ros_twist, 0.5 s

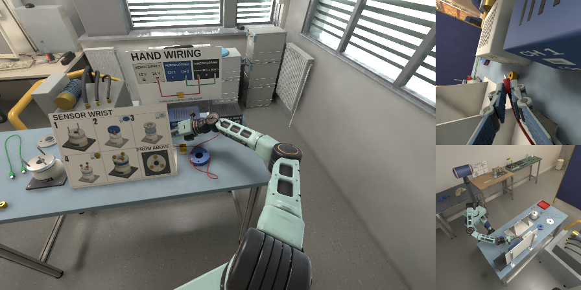R 732 76 48, 45 81 -37, 36 -55 -75, 11. Base. Camera -5 102 668, 65 -28 -70, -40 -92 0

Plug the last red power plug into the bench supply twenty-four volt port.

twist: {linear: {x: 0.032, y: 0.058, z: 0.014}, angular: {x: 0.40, y: 0.36, z: -0.45}}
gripper: {position: 0.000}
cmd_vel: {linear: {x: 0.000, y: 0.000}, angular: {z: 0.000}}
